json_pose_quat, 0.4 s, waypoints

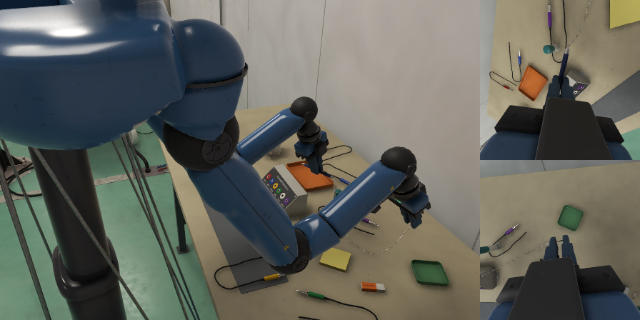R 656 -208 196, 46 -1 -89, -3 -100 0, 12. L 587 109 201, 32 2 -95, -93 -20 -32, 8. Base. Camera -117 -717 850, 40 76 -50, 88 -47 0
{"right": {"position": [0.656, -0.208, 0.196], "rotation": [0.003, 0.971, -0.016, 0.238], "gripper": 0.012}, "left": {"position": [0.587, 0.109, 0.201], "rotation": [0.110, -0.765, 0.623, -0.119], "gripper": 0.008}, "base": [0.000, 0.000, 0.000]}

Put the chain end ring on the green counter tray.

{"right": {"position": [0.705, -0.218, 0.071], "rotation": [0.004, 0.978, -0.025, 0.206], "gripper": 0.009}, "left": {"position": [0.602, 0.018, 0.086], "rotation": [0.055, -0.773, 0.630, -0.052], "gripper": 0.000}}
